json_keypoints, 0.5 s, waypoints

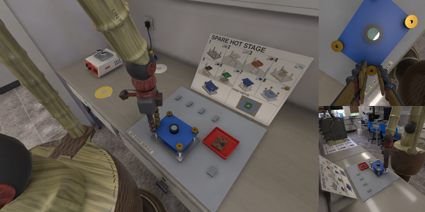R 169 337 111, 0 0 -100, 17 -99 0, 23. Base. Camera 335 0 615, -25 64 -73, 96 25 -10
{"arm": {"points": [169.1, 337.4, 230.8, 165.2, 358.1, 110.7, 172.4, 316.1, 110.8]}, "base": [0.0, 0.0, 0.000]}

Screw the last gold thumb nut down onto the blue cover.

{"arm": {"points": [168.2, 337.9, 230.2, 185.2, 347.8, 110.1, 151.3, 327.0, 110.2]}, "base": [0.1, -0.1, 0.000]}
